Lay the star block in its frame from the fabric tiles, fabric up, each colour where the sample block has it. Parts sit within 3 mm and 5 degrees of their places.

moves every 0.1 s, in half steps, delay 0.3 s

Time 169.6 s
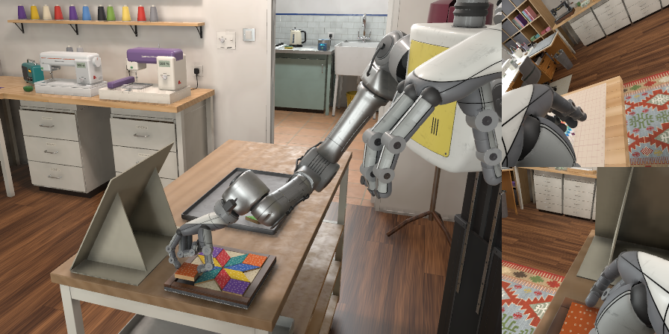C520 R465653488483588456406500535026t515520622i517577624m506548570r489545562e550622572 L547543359500600500599500515104t509510633i525388635m507387635r489387631e639550352

R500504502496504501500
R502506502
R504506503
R508506503
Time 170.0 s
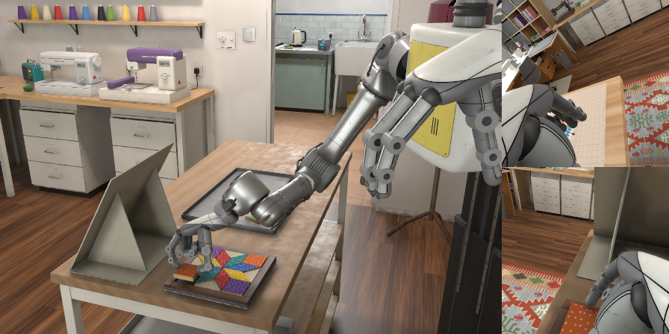C520 R464653488482587454407500537026t515520622i517577624m506548570r489545562e551623572 L547543358500600500599500515104t509510633i525388635m507387635r489387631e639550352

R506504503
R504504503
R502504500
R500504500
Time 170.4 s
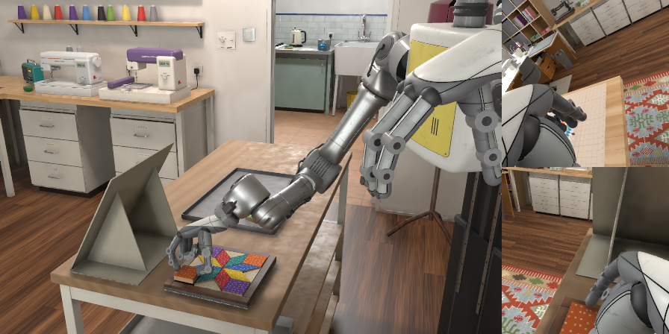C520 R465655488482587454407500538026t515520622i517577624m506548570r489545562e552623572 L547543358500600500599500515104t509510633i525388635m507387635r489387631e639550352

hold
hold
hold
Rt500503500i500497499
